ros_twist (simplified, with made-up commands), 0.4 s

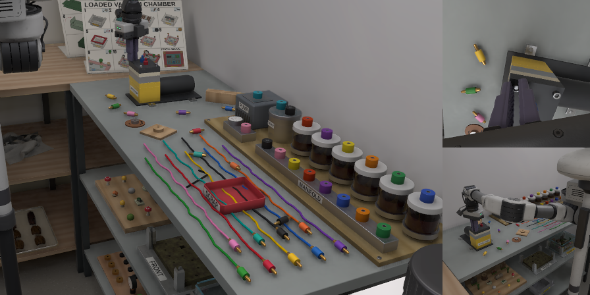R 699 277 140, 0 0 -100, 96 27 0, 9. Base. Camera -174 -1436 680, 54 73 -41, 82 -58 5

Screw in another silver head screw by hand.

twist: {linear: {x: 0.001, y: 0.001, z: -0.001}, angular: {x: 0.00, y: 0.00, z: -2.09}}
gripper: {position: 0.000}
cmd_vel: {linear: {x: 0.000, y: 0.000}, angular: {z: 0.000}}
